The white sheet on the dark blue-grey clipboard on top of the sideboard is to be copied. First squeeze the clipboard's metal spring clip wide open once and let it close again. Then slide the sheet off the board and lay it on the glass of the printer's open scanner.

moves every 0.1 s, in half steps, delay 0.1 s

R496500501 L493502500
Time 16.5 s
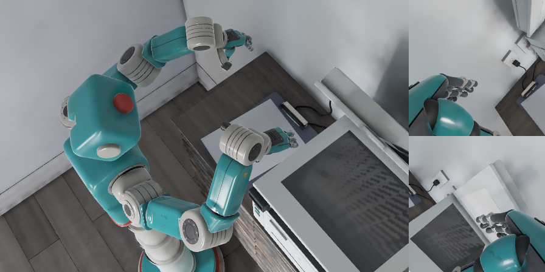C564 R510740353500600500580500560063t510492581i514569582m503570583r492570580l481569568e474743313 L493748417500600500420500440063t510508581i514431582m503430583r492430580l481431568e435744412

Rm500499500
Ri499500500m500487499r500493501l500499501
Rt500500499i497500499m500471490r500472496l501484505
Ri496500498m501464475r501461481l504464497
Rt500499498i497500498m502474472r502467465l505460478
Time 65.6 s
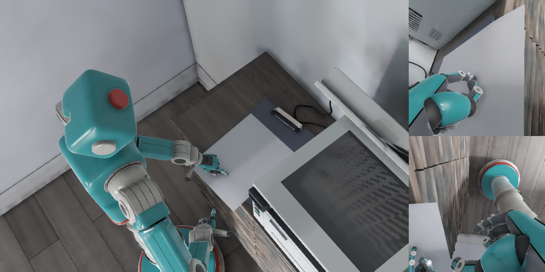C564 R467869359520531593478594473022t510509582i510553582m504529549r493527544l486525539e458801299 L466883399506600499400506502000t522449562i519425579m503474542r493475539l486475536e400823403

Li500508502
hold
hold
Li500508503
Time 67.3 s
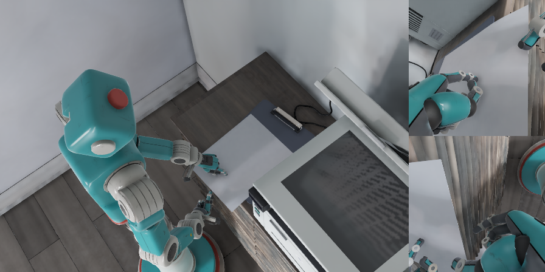C564 R464885381532500595500600500022t510509582i510553582m504529549r493527544l486525539e436822323 L466883399507600499400507502000t522449562i519428580m503474542r493475539l486475536e400823403

R510502534
R509500528
R504498519
Li499506503
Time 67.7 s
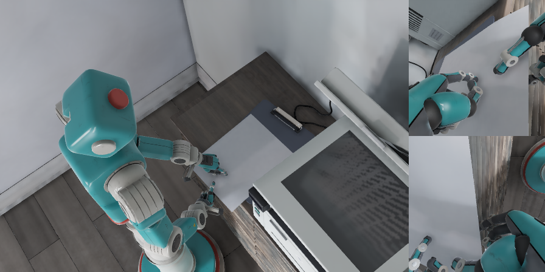C564 R466885388532500595500600500022t510509582i510553582m504529549r493527544l486525539e438823329 L466883399507600499400507502000t522449562i519428580m503474542r493475539l486475536e400823403

hold
Rt500504500i500497500
Rt500505500i500495500
Rt500505500 Li499505501
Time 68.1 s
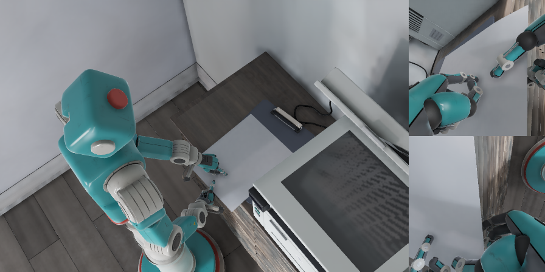C564 R466885388532500595500600500020t510510582i510552582m504529549r493527544l486525539e439823330 L466883399507600499400507502000t522449562i519428581m503474542r493475539l486475536e400823403

Rt500504500i500496500
Rt500504500i500496500
Rt500504500
Rt500504500i500496500
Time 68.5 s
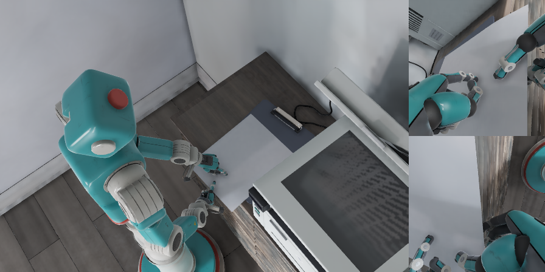C564 R466885388532500595500600500012t510516582i510546582m504529549r493527544l486525539e439823330 L466883399507600499400507503000t522449562i519428580m503474542r493475539l486475536e400823403

Rt500504500 Li498505502
Rt500504500i500497500
Rt500504500i500497500
Rt499504500i500497500
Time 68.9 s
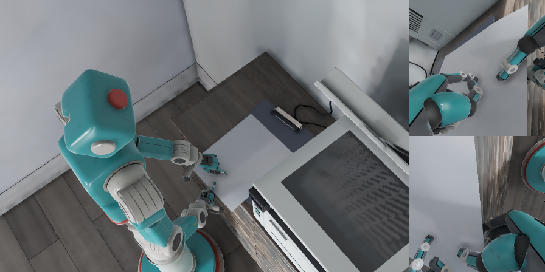C564 R466885388532500595500600500006t510520582i510543582m504529549r493527544l486525539e439823330 L466883399507600499400507503000t522449562i519428580m503474542r493475539l486475536e400823403

Rt499505500i500496500 Li499505501
Rt500505500
Rt500505500i500496500
Rt500505500i500496501 L496502501
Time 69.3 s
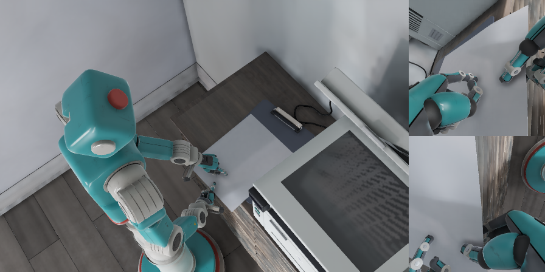C564 R466885388532500595500600500000t510526582i510539583m504529549r493527544l486525539e439823330 L466883399507600499400507503000t522449562i519428580m503474542r493475539l486475536e400823403

Rt500506500i500496501
Ri501494499 Li499504502
Rt500506499i501492498 L496486501
L497466502
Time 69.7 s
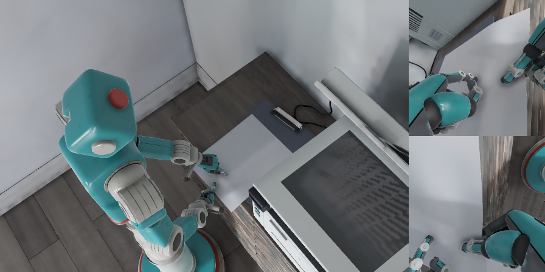C564 R466885388532500595500600500000t510528583i510537584m504529549r493527544l486525539e439823330 L466883399506600499400506503000t522449562i519428580m503474542r493475539l486475536e400823403

Ri501494498 L492448516501498502500i500499500
Rt501512496i502489496m500500499r500500499 L482438533i501497499
Rt502518493i503484493m500500498r500500498l500500498 L471442556500496500500i501497499
Rt502521492i503482492 L463454574500494500500
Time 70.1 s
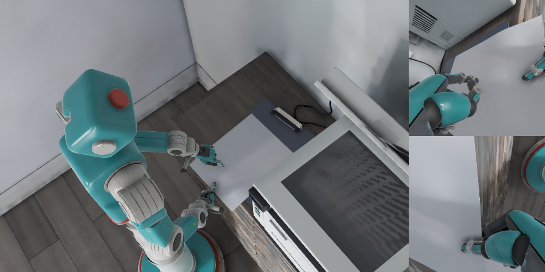C564 R466885388532500595500600500000t510527583i511536583m504529549r493527543l486525539e438823330 L464872404505600500400505501000t522449562i519429581m503474542r493475539l486475536e394823406

Rm500500498r500500498 L459460582500492500500i500499499
Rm500500498r500500498l501500498 L460462584500492500500
Rt502520492m500500498 L462462583502492499500
Ri503480491m500500498r500500498 L460462581502492499500
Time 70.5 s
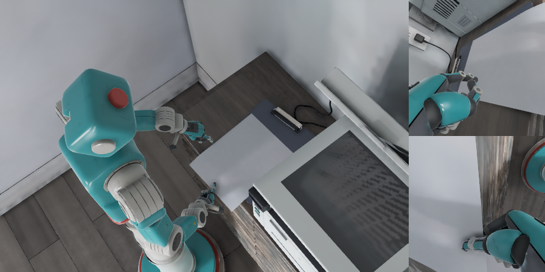C564 R466885388532500595500600500000t510529583i511537584m504530547r494527541l486525537e438823330 L456863422505600500400505496000t522449562i519428580m503474542r493475539l486475536e385820417

Rm500500498l500500498 L459462582500492500500
Rm500500498r500500498 L460462581500494500500
Rm500500498 L468468568500494500500
Rl500501499 L475476551
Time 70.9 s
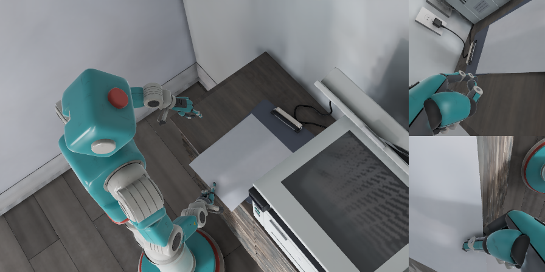C564 R466885388532500595500600499000t510529583i511537584m504531545r494526539l486525535e438823330 L448855439506600501401506491000t522449562i519428580m503474542r493475539l486475536e377813428

Rm500500498r500501499 L486486528502498499500
L493494508502498499500
Rl500501500 L499498498
hold
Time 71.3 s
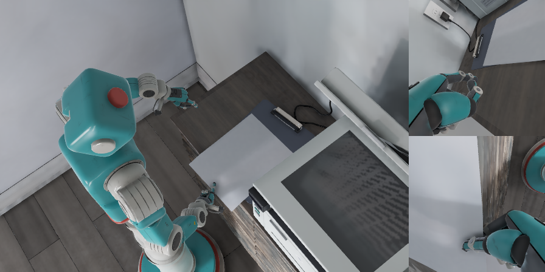C564 R466885388532500595500600499000t510529583i511537584m504531543r494527538l486526534e438823330 L445853445506600501401506489000t522449562i519428580m503474542r493475539l486475536e374809432

Rr499501499
Rm500499499
R500500497
R502500496 L501500494
Rm500500499
hold
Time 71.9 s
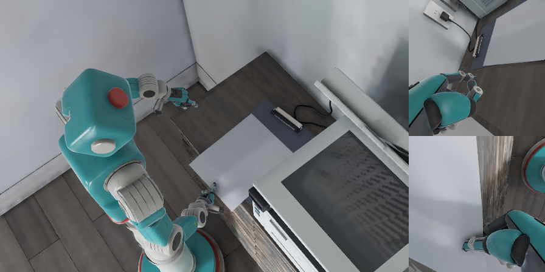C564 R466885388532500595500600499000t510529583i511537584m504530543r493528537l486527534e439823330 L445853445506600501401506489000t522449562i519428580m503474542r493475539l486475536e375810431

hold
R502486499
R504470499
R507450502
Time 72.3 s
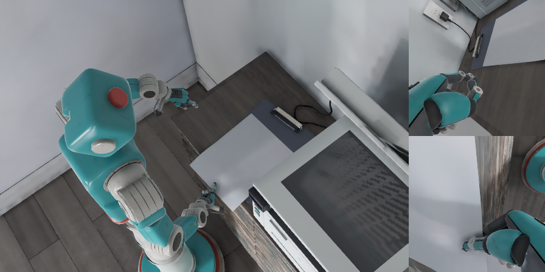C564 R467884388532500595500600499000t510529583i511537584m504531543r493528537l486527534e439823329 L446853444506600501401506489000t522449562i519428580m503474542r493475539l486475536e375810431

R512432506
R517420513
R522412516502502499500
R526410518
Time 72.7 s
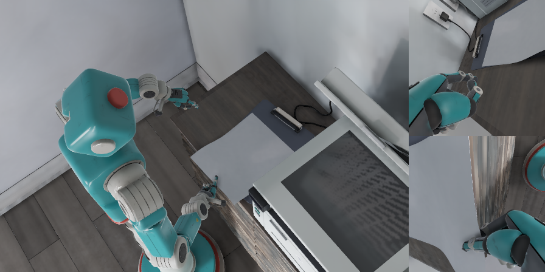C564 R469871390532501595500600499000t510529583i511537584m504531543r493528537l486527534e444820319 L446853444506600501401506489000t522449562i519428580m503474542r493475539l486475536e375810431

R527408520
R525408521501500502500
R526408518501502502500
R527408520502504499500
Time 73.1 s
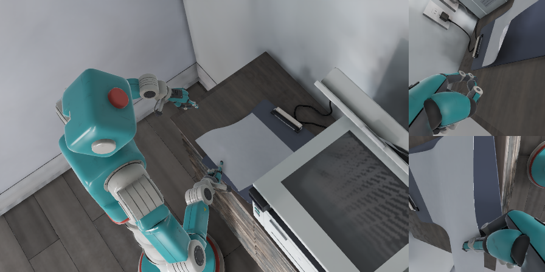C564 R475852394533501594500600499000t510529583i511537584m504531543r493528537l486527534e456814314 L446853444506600501401506489000t522449562i519428580m503474542r493475539l486475536e375810431

R528408521502506499500
R527410520502506499500
R527410520502508499500
R524408519503508500500
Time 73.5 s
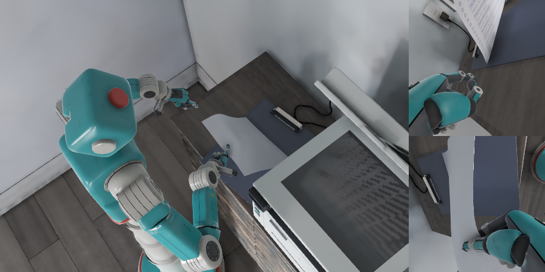C564 R481833399536500593500600500000t510529583i511537584m504531543r493528537l486527534e466809316 L446853444506600501401506489000t522449562i519428580m503474542r493475539l486475536e375810431

R523408518501506502500
R521406515500504500500e535482534
R517404513502504499500
R513404511502504499500
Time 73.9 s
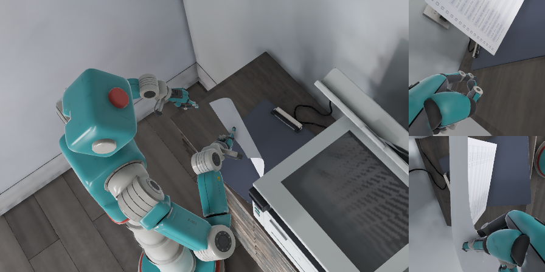C564 R487814403541500591500600500000t510529583i511537584m504531543r493528537l486527534e474805322 L446853444506600501401506489000t522449562i519428580m503474542r493475539l486475536e375810431

R512404509500504500500
R510404507500504500500
R510406507502504499500
R509424506502504499500
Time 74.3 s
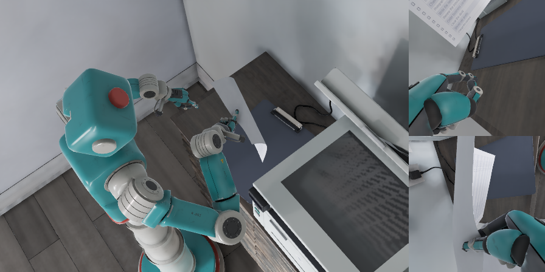C564 R490794405543500590500600500000t510529583i511537584m504531543r493528537l486527534e481798330 L446853444506600501401506489000t522449562i519428580m503474542r493475539l486475536e374810431

R505444504
R502468499
hold
hold
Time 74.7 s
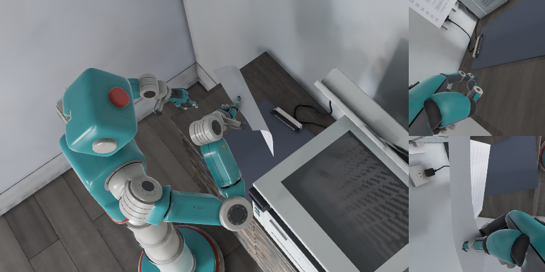C564 R492781407545499589500600500000t510529583i511537584m504531543r493528537l486527534e485792336 L446853444506600501401506489000t522449562i519428580m503474542r493475539l486475536e374810431

hold
R499500498
hold
hold
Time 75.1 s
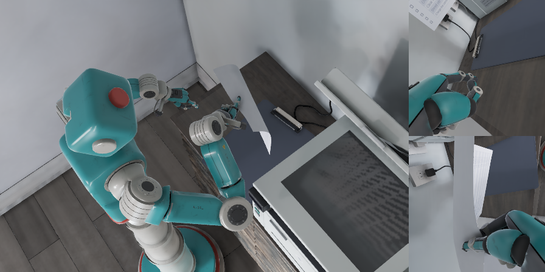C564 R492781406545499589500600501000t510529583i511537584m504531543r493528537l486527534e485792336 L446853444506600501401506489000t522449562i519428580m503474542r493475539l486475536e374810431

hold
hold
hold
hold
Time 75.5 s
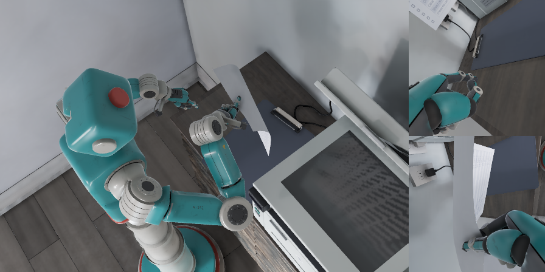C564 R492781406545499589500600501000t510529583i511537584m504531543r493528537l486527534e485792336 L446853444506600501401506489000t522449562i519428580m503474542r493475539l486475536e374810431

hold
hold
hold
hold
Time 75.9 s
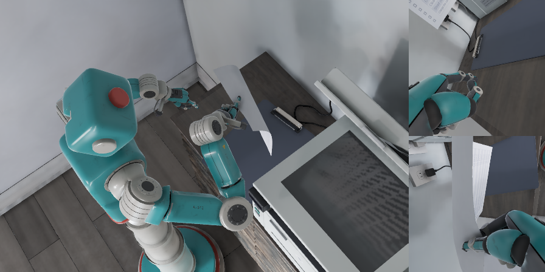C564 R492781406545499589500600501000t510529583i511537584m504531543r493528537l486527534e485792336 L446853444506600501401506489000t522449562i519428580m503474542r493475539l486475536e374810431

hold
hold
hold
hold
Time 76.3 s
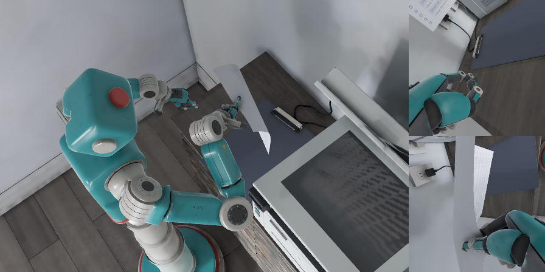C564 R492781406545499589500600501000t510529583i511537584m504531543r493528537l486527534e485792336 L446853444506600501401506489000t522449562i519428580m503474542r493475539l486475536e374810431

hold
hold
hold
hold
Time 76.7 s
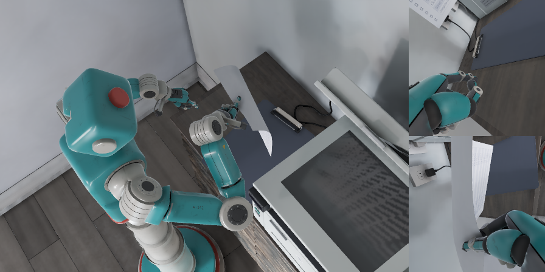C564 R492781406545499589500600501000t510529583i511537584m504531543r493528537l486527534e485792336 L446853444506600501401506489000t522449562i519428580m503474542r493475539l486475536e374810431

hold
hold
hold
hold
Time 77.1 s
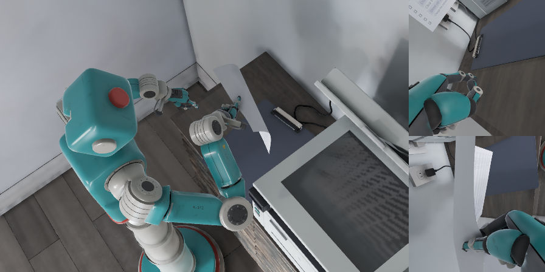C564 R492781406545499589500600501000t510529583i511537584m504531543r493528537l486527534e485792336 L446853444506600501401506489000t522449562i519428580m503474542r493475539l486475536e374810431

hold
R499486496500508500500
R502472493500518500500
R505454494500526500500e508476541
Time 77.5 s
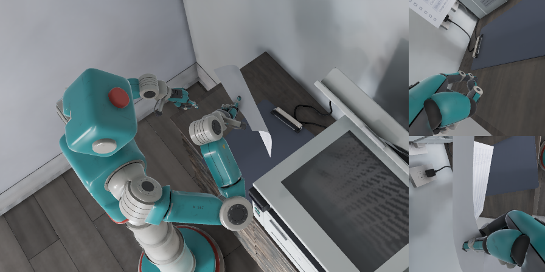C564 R492780406547500588500600500000t510529583i511537584m504531543r493528537l486527534e485791337 L446853444506600501401506489000t522449562i519428580m503474542r493475539l486475536e374810431

R507442492500532500500e512458546
R507438490501536502500e514438537
R509436488500536500500e515424527
R509436488500536500500e509420523
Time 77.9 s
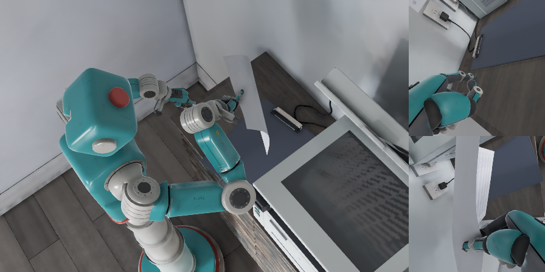C564 R494770405565500576500600500000t510529583i511537584m504531543r493528537l486527534e488783345 L446853444506600501401506489000t522449562i519428580m503474542r493475539l486475536e374810431

R509438488500538500500e504424522
R511440487500538500500e498424514
R514444482500536500500e494420499
R517450473502536499500e493424483
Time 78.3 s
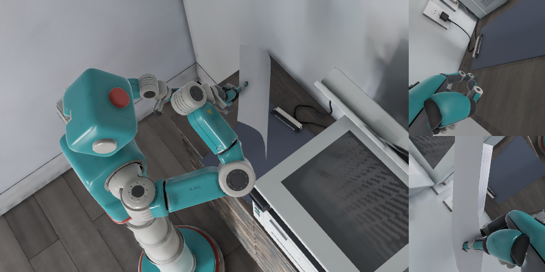C564 R497757402583500556500600500000t510529583i511537584m504531543r493528537l486527534e489766349 L446853444506600501401506489000t522449562i519428580m503474542r493475539l486475536e374810431

R519458461503536500500e489434476
R524468452501536502500e489446468
R529476444501536504500e490458463
R533484434501536504500e492470456
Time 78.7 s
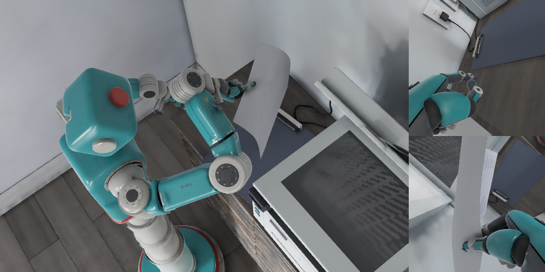C564 R502748395595500532500600500000t510529583i511536584m504531543r493528537l486527534e487751345 L446853444506600501401506489000t522449562i519428580m503474542r493475539l486475536e374810431

R535490427502536503500e493478450
R538496420502536503500e492484446
R540500416502536503500e489486444
R541500418501536504500e486486448
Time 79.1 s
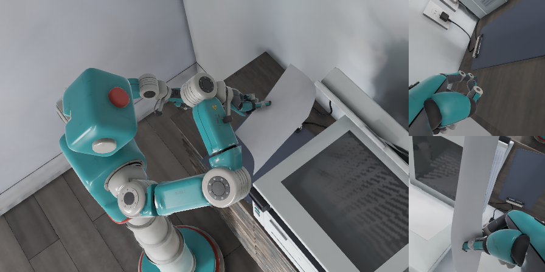C564 R510746380600503506497600502000t510529583i511536584m504531543r493528537l486527534e485746334 L446853444506600501401506489000t522449562i519428580m503474542r493475539l486475536e374810431

R542500419501536504500e484488455
R542502422502530503500e484490457
R543502424502524503500e486500458
R543500426502514503500
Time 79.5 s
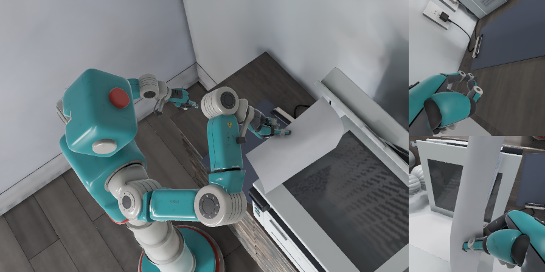C564 R519746362598506481495600504000t510529583i511536584m504531543r493528537l486527534e482743323 L446853444506600501401506489000t522449562i519428580m503474542r493475539l486475536e374810431

R544500428502506503500
R543500431505504504500m500499499
R543500431
R543500434502504503500
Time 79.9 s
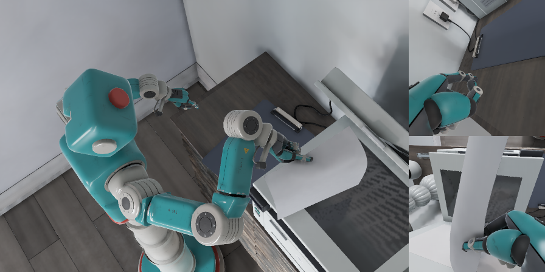C564 R529746347596509475492599507000t510528583i511536584m504530542r493528537l486527534e480747315 L446853444506600501401506489000t522449562i519428580m503474542r493475539l486475536e374810431

R543502434502504503500
R544502435504504502500
R544500435504502502500
R544500435502502503500
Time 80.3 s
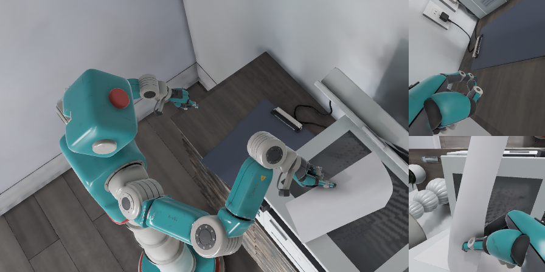C564 R540747333595512472490599510000t510528583i511536584m504530542r493528537l486527534e479751310 L446853444506600501401506489000t522449562i519428580m503474542r493475539l486475536e374810431

R541500438502504503500
R532500449
R523500463501502502500
R509498481
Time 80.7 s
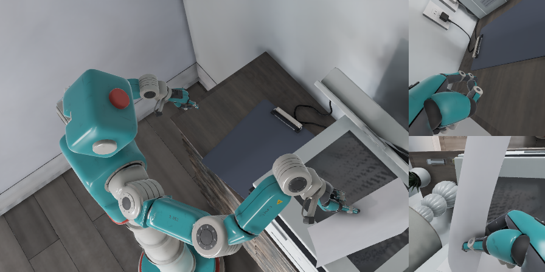C564 R549747320595515471488599512000t510528583i511536584m504530542r493528537l486527534e480751311 L446853444506600501401506489000t522449562i519428580m503474542r493475539l486475536e374810431

hold
hold
R496498501
hold
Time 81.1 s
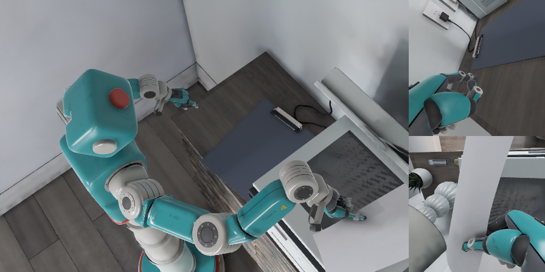C564 R551747317594515471488598513000t510528583i511536584m504530542r493528537l486527534e480751312 L446853444506600501401506489000t522449562i519428580m503474542r493475539l486475536e374810431

hold
hold
hold
R493498500
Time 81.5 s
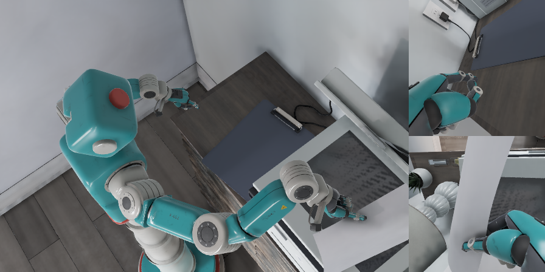C564 R551747317594515471488598512000t510528583i511536584m504530542r493528537l486527534e480750312 L446853444506600501401506489000t522449562i519428580m503474542r493475539l486475536e374810431

R491498502
hold
hold
hold
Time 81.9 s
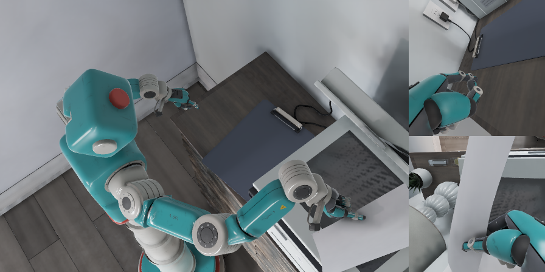C564 R550747318594515470488598513000t510528583i511536584m504530542r493528537l486527534e480751312 L446853444506600501401506489000t522449562i519428580m503474542r493475539l486475536e374810431

hold
hold
R496498501
hold
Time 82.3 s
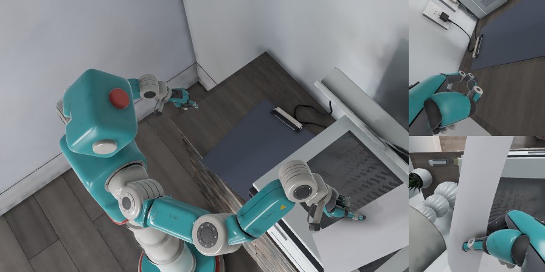C564 R550747318594515470488598513000t510528583i511536584m504530542r493528537l486527534e480751312 L446853444506600501401506489000t522449562i519428580m503474542r493475539l486475536e374810431

hold
hold
hold
hold
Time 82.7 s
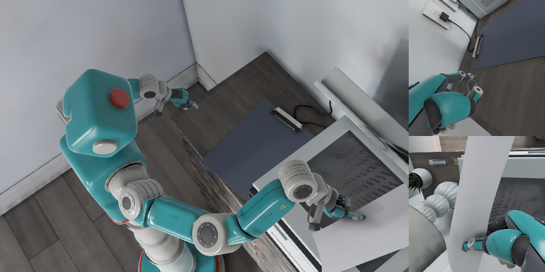C564 R550747318594515470488598513000t510528583i511536584m504530542r493528537l486527534e480751312 L446853444506600501401506489000t522449562i519428580m503474542r493475539l486475536e374810431

hold
hold
hold
hold
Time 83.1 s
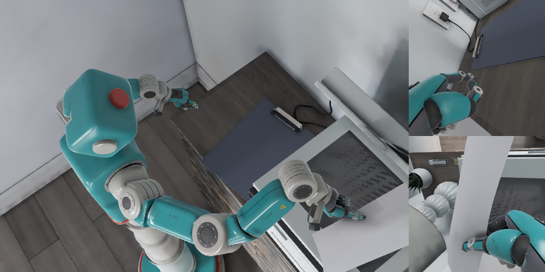C564 R550747318594515470488598513000t510528583i511536584m504530542r493528537l486527534e480751312 L446853444506600501401506489000t522449562i519428580m503474542r493475539l486475536e374810431

hold
hold
hold
R491504512
R486510525503498500500
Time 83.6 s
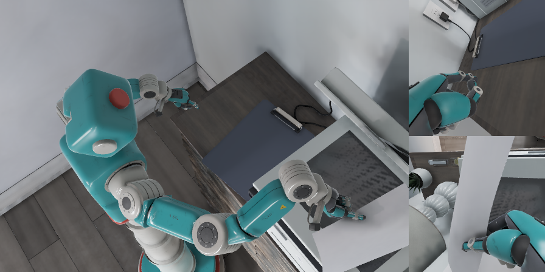C564 R550747318594515470488598513000t510528583i511536584m504530542r493528537l486527534e480751312 L446853444506600501401506489000t522449562i519428580m503474542r493475539l486475536e374810431

R483518537504496502500
R479522545505494504500
R475524551504492505500
R476524552504492502500
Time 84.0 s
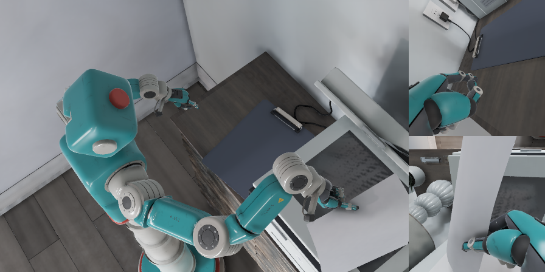C564 R548751325595517473486598514000t510528583i511536584m504530542r493528537l486527534e480752311 L446853444506600501401506489000t522449562i519428580m503474542r493475539l486475536e374810431

R476526552504494502500
R478526551505494504500
R481528551504494505500e506498511
R484532549504494505500e507498512
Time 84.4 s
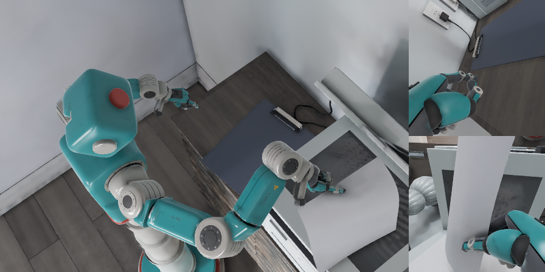C564 R544757336595520478483597517000t510528583i511536583m504530542r493528537l486527534e481754311 L446853444506600501401506489000t522449562i519428580m503474542r493475539l486475536e374810431

R488538548505496504500e508500514
R494544546505498504500
R499550543506500505500
R504554542505502506500
